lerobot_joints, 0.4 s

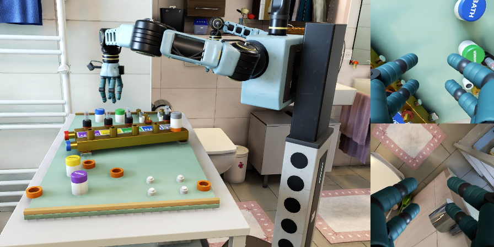R joints 96 63 -80 100 -85 104 127, 473 -309 188, 0 0 -100, -1 100 0, 34, tips 18 -25 131, 19 25 131, -19 25 131, -19 -24 131. L joints 108 44 -112 74 -76 85 -36, 564 294 130, 0 1 -100, 45 -89 -1, 33, tips 19 25 131, 19 -24 131, -19 -25 131, -19 25 131. Torso joints 663. Base. Camera -353 1134 432, 54 -79 -31, -82 -57 4
{"right_j1.pos": 95.6, "right_j2.pos": 62.7, "right_j3.pos": -79.8, "right_j4.pos": 99.5, "right_j5.pos": -85.0, "right_j6.pos": 104.2, "right_j7.pos": 127.2, "right_grip.pos": 30, "right_thumb_x.pos": 18.3, "right_thumb_y.pos": -24.7, "right_thumb_z.pos": 130.7, "right_index_x.pos": 18.6, "right_index_y.pos": 25.2, "right_index_z.pos": 131.2, "right_middle_x.pos": -18.6, "right_middle_y.pos": 24.6, "right_middle_z.pos": 130.9, "right_ring_x.pos": -18.6, "right_ring_y.pos": -24.5, "right_ring_z.pos": 130.9, "left_j1.pos": 108.4, "left_j2.pos": 44.0, "left_j3.pos": -111.7, "left_j4.pos": 74.5, "left_j5.pos": -75.6, "left_j6.pos": 85.2, "left_j7.pos": -35.6, "left_grip.pos": 30, "left_thumb_x.pos": 18.8, "left_thumb_y.pos": 25.1, "left_thumb_z.pos": 131.3, "left_index_x.pos": 18.6, "left_index_y.pos": -24.4, "left_index_z.pos": 130.9, "left_middle_x.pos": -18.6, "left_middle_y.pos": -24.9, "left_middle_z.pos": 130.9, "left_ring_x.pos": -18.6, "left_ring_y.pos": 24.6, "left_ring_z.pos": 130.8, "t1.pos": 663.2, "forward.pos": 0.0, "left.pos": 0.0, "turn_left.pos": 0.0}

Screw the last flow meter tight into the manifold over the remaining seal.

{"right_j1.pos": 95.6, "right_j2.pos": 62.7, "right_j3.pos": -79.8, "right_j4.pos": 99.5, "right_j5.pos": -85.0, "right_j6.pos": 104.2, "right_j7.pos": 127.2, "right_grip.pos": 30, "right_thumb_x.pos": 18.4, "right_thumb_y.pos": -25.0, "right_thumb_z.pos": 130.7, "right_index_x.pos": 18.6, "right_index_y.pos": 24.9, "right_index_z.pos": 131.1, "right_middle_x.pos": -18.6, "right_middle_y.pos": 24.5, "right_middle_z.pos": 131.0, "right_ring_x.pos": -18.6, "right_ring_y.pos": -24.3, "right_ring_z.pos": 131.0, "left_j1.pos": 106.2, "left_j2.pos": 34.8, "left_j3.pos": -112.3, "left_j4.pos": 69.6, "left_j5.pos": -73.2, "left_j6.pos": 82.6, "left_j7.pos": 8.0, "left_grip.pos": 30, "left_thumb_x.pos": 18.7, "left_thumb_y.pos": 25.0, "left_thumb_z.pos": 131.4, "left_index_x.pos": 18.6, "left_index_y.pos": -23.7, "left_index_z.pos": 130.8, "left_middle_x.pos": -18.6, "left_middle_y.pos": -24.7, "left_middle_z.pos": 130.9, "left_ring_x.pos": -18.6, "left_ring_y.pos": 23.8, "left_ring_z.pos": 130.6, "t1.pos": 663.1, "forward.pos": 0.0, "left.pos": 0.0, "turn_left.pos": 0.0}
